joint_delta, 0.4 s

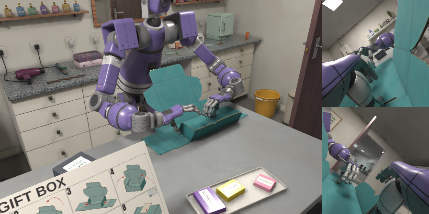R joints 38 32 -12 90 116 -67 -80, 475 -108 920, 18 72 -67, 15 65 74, 96, tips 14 -13 122, 21 106 124, 4 106 125, -13 107 122. L joints 40 43 -32 98 113 -57 -79, 418 76 866, 6 -57 -82, -8 82 -57, 44, tips 16 -21 120, 21 -80 125, 4 -80 125, -12 -81 122. Torso joints 447. Base. Camera 1214 -752 1467, -74 51 -44, 58 82 -3

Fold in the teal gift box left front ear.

R592425426410470458483500t504502501i500500500m500500500r500499500 L495493500487503496485520t501519502i500500500m500501500r500500500 B500500500
